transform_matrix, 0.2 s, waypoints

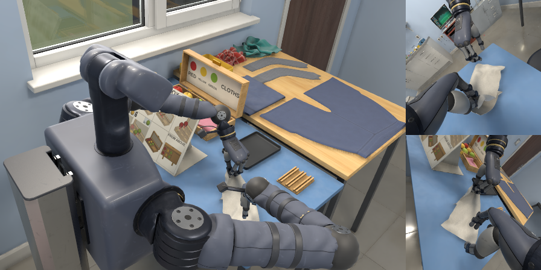R 482 -37 89, 0 0 -100, 71 70 0, 38, tips 15 20 124, 24 73 126, 6 74 125, -10 40 66, -22 39 60. L 560 114 93, 1 0 -100, -4 100 0, 0, tips 14 -38 125, 24 -47 124, 7 -48 125, -10 -43 56, -22 -42 51. Base. Camera -243 -606 1061, 53 60 -60, 78 -63 7
right matrix: -0.701 0.713 0.001 0.482 0.713 0.701 -0.002 -0.037 -0.002 -0.001 -1.000 0.089; gripper: 0.038; thumb: 0.015 0.020 0.124; index: 0.024 0.073 0.126; middle: 0.006 0.074 0.125; ring: -0.010 0.040 0.066; little: -0.022 0.039 0.060
left matrix: -0.999 -0.040 0.006 0.560 -0.040 0.999 0.003 0.114 -0.006 0.003 -1.000 0.093; gripper: 0.000; thumb: 0.014 -0.038 0.125; index: 0.024 -0.047 0.124; middle: 0.007 -0.048 0.125; ring: -0.010 -0.043 0.056; little: -0.022 -0.042 0.051
base: 0.000 0.000 0.000

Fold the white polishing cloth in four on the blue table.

right matrix: -0.707 0.707 0.000 0.478 0.707 0.707 -0.002 -0.010 -0.002 -0.001 -1.000 0.073; middle: 0.006 0.074 0.126; ring: -0.010 0.040 0.067; little: -0.021 0.039 0.060
left matrix: -0.999 -0.039 0.006 0.561 -0.039 0.999 0.002 0.115 -0.006 0.001 -1.000 0.093; thumb: 0.020 -0.076 0.106; index: 0.017 -0.030 0.117; middle: 0.003 -0.030 0.114; ring: -0.010 -0.044 0.055; little: -0.021 -0.041 0.052
